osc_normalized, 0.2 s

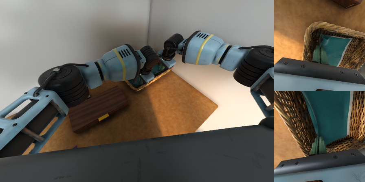R 660 -226 34, 20 5 -98, 85 48 20, 2. L 566 -78 34, 17 10 -98, 85 49 19, 2. Base. Head -7 56. Camera 189 -8 506, 55 -7 -83, -12 -99 0

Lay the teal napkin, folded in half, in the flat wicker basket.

[-0.015, -0.008, -0.003, 0.006, -0.013, 0.000, 1.00, -0.015, -0.008, -0.003, 0.012, -0.016, 0.001, 1.00, 0.000, 0.000, 0.000, 0.000, 0.000]
